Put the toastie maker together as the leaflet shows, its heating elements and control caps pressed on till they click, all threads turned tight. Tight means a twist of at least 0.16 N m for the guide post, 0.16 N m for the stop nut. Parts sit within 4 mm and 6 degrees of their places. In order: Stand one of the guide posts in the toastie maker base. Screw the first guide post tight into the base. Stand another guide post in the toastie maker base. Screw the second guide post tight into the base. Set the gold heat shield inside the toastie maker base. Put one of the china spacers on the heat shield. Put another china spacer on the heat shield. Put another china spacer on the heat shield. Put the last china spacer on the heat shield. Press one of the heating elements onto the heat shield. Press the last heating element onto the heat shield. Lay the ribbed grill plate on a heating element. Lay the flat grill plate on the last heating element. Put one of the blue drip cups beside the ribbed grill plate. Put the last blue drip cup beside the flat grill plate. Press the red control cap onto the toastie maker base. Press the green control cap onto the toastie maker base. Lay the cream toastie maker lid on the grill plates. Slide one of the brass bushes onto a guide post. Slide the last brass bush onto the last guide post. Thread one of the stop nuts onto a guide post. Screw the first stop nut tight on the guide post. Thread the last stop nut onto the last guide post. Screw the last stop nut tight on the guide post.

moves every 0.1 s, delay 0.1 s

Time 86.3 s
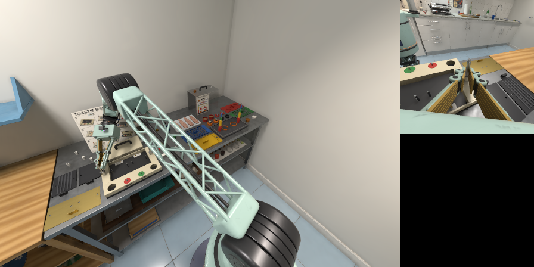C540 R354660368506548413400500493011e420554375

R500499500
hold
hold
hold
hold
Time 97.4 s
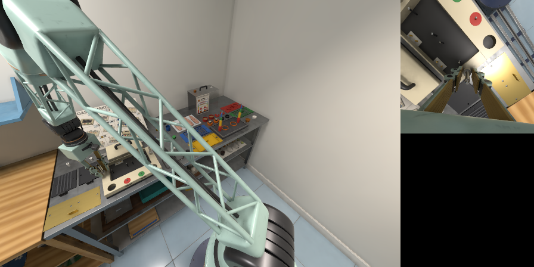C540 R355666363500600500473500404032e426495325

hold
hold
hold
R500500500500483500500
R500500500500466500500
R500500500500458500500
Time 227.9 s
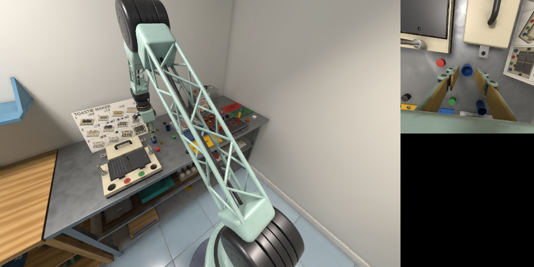C540 R407670443500600500444500583054e457505373

R500507501
R500503500
hold
hold
R500500500500500500482
hold
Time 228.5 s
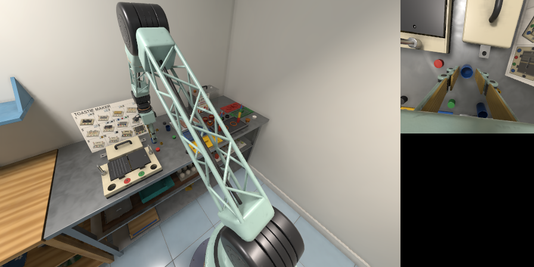C540 R407673443500600500444500583054e457507374

hold
hold
hold
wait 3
R500496500
R500491500
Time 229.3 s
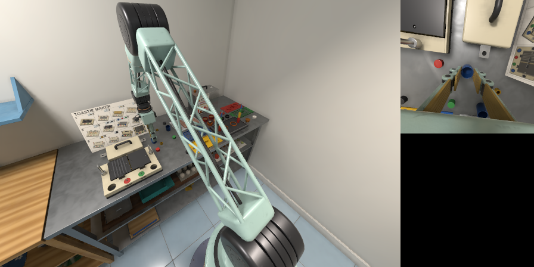C540 R407673443500600500444500583039e457507374

R501478500
R500467499
R499458497
R497458492
R493466478
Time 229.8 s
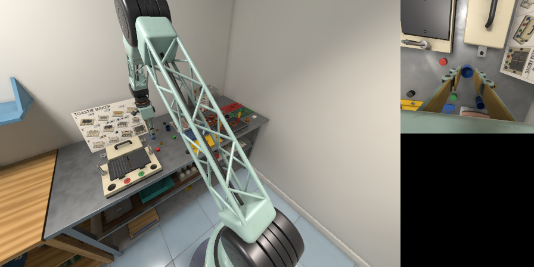C540 R407661443500600500444499583039e460499370

R489476462
R484489449
R483496443
R482500439
R482500438
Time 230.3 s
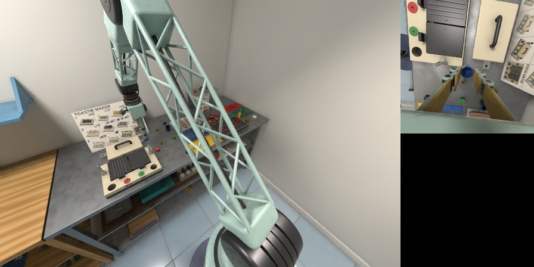C540 R401650422500600501444499583039e459487354

R481500439
R481500439
R481500439
R481500439
R481501439
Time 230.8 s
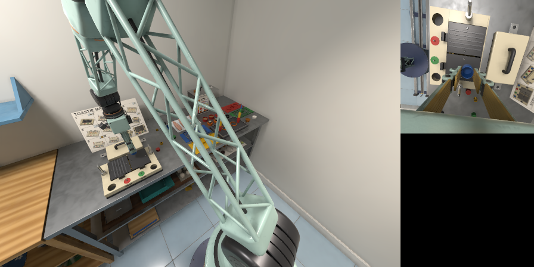C540 R391650390500600502444498583039e453479336

R481500438
R481501438
R482503439
R483510444
R485516451
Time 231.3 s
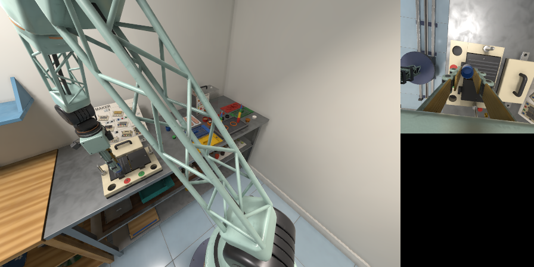C540 R381650358501600502444499583039e446475318

R489521466
R493520481
R498515493
R499510499
hold
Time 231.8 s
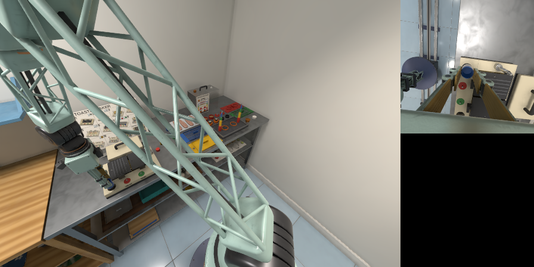C540 R376659342501600501444499583039e438479312

hold
hold
hold
R500501500
hold
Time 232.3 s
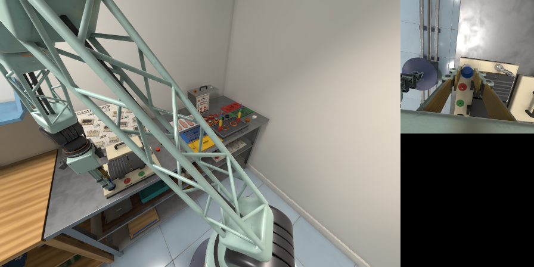C540 R376660342500600500444500583039e438479313

hold
hold
R500501500
R500503499
R500505499
R500506500
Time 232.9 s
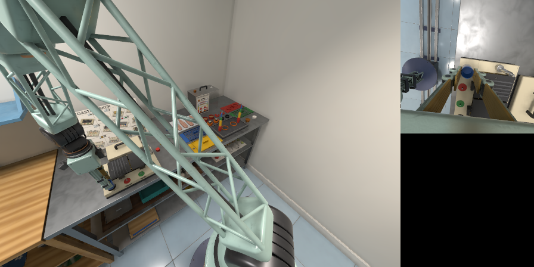C540 R376661342500600500444500583039e438480313

R500507500
R500508500
R500511500
R500513500
R500511500
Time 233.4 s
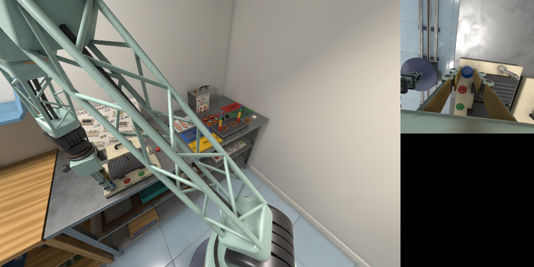C540 R376666342500600500444500583039e435482314

R500506500
R500503500
hold
hold
R500501500500500500509
R500500500
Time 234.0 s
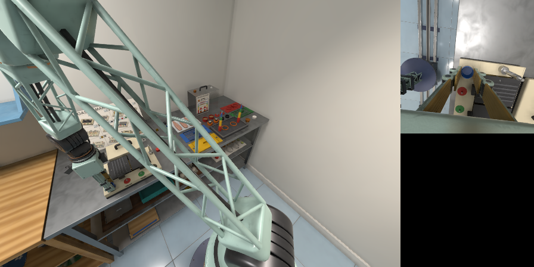C540 R376668342500600500444500583038e434484315

hold
hold
hold
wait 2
R499496500
R500491500
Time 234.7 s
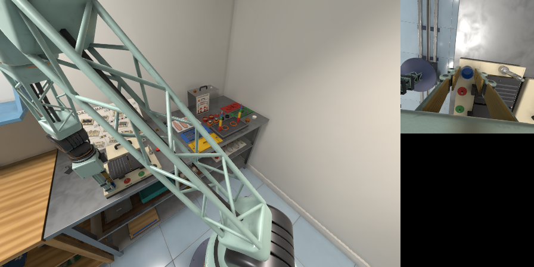C540 R376668342500600500444500583048e434484315

R500480500
R501469503500500500511
R505460512
R509458524
R514463540
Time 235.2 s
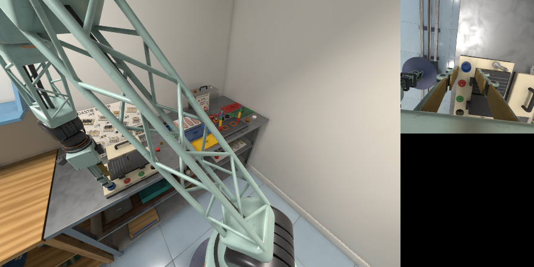C540 R377653346500600501444499583059e442477313

R518471551
R521485558
R522494559
R522500560
R522501560
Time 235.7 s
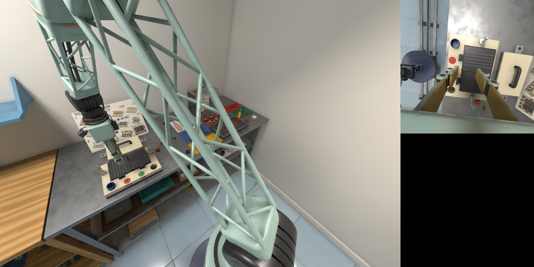C540 R387642372499600499444501583059e454473323

R523501559
R522501560
R522501560
R522501560
R522502559
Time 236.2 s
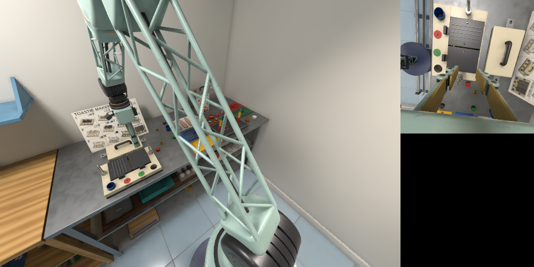C540 R399642403499600498444501583059e460478340

R522502559
R522501560
R522501560
R522503559
R522505560
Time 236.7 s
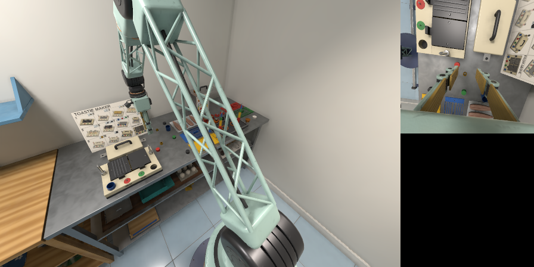C540 R410642434500600498444501583059e466486358

R522512559
R522519559
R522528559
R522534558
R520537554
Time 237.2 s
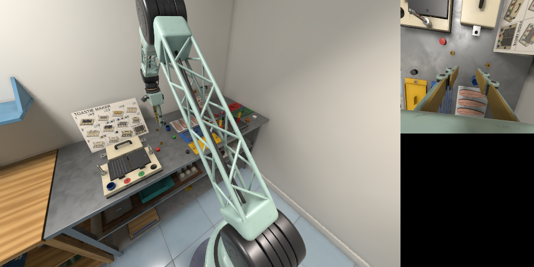C540 R422651464500600498444502583059e470500377

R517536546
R511530530
R506524515
R502515505
R501507502
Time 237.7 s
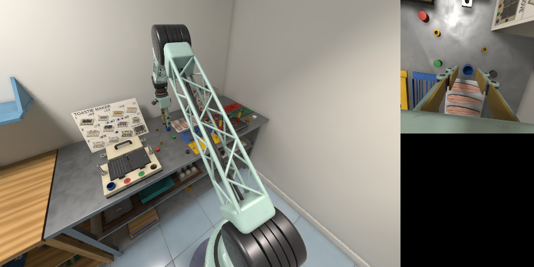C540 R428666481500600499444501583059e472518393

hold
R500501500
hold
hold
hold
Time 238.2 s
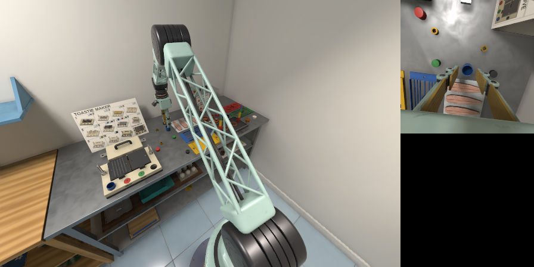C540 R428667481500600500444500583059e472518392

R500503500500501500495
R500506500
R500511500500500500500
R500514500
R499513501
R499509500
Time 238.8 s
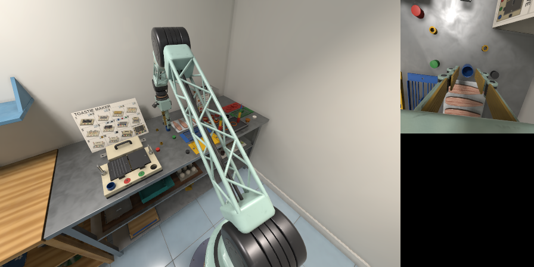C540 R428671481500600500444500583054e471520394

R500503500
hold
hold
R500500500500500500483
hold
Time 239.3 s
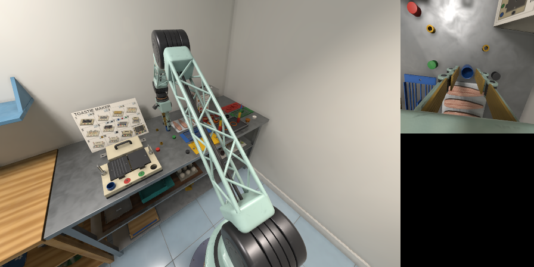C540 R428673481500600500444500583054e471522394

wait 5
R500500500500500500497
hold
hold
hold
hold
R500496500
R500490500
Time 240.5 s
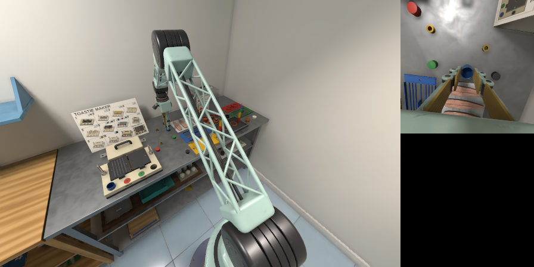C540 R428673481500600500444500583039e471521394

R500478497
R500467492
R499459477
R499457462
R499465447
